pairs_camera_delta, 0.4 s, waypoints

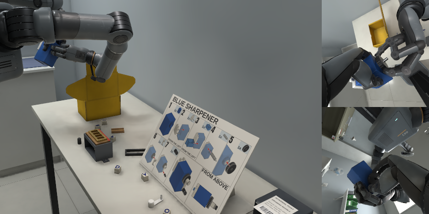R -460 -250 1390, -83 -30 47, -47 -5 -88, 37, tips 16 19 123, 26 72 124, 6 73 125, -13 42 56. L -502 -252 1406, -42 89 -14, -39 -32 -86, 51, tips 17 -15 124, 27 -82 125, 6 -83 125, -16 -83 121. Base. Camera 661, 3 -93 -37

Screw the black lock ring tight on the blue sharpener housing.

R: position x=+0 y=-1 z=-3 rotation rx=-40.4 ry=-14.9 rz=+22.9 grip=-14 thumb thumb_x=+3 thumb_y=+24 thumb_z=-6 index index_x=-1 index_y=-11 index_z=-3 middle middle_x=+0 middle_y=-12 middle_z=-3 ring ring_x=+0 ring_y=+0 ring_z=+0 | L: position x=+0 y=+0 z=-1 rotation rx=-0.1 ry=+0.3 rz=+0.0 grip=-14 thumb thumb_x=+7 thumb_y=-54 thumb_z=-25 index index_x=-2 index_y=+34 index_z=-9 middle middle_x=+0 middle_y=+20 middle_z=-5 ring ring_x=-4 ring_y=+8 ring_z=-1 | base forward=+0 left=+0 turn_left=+0.0
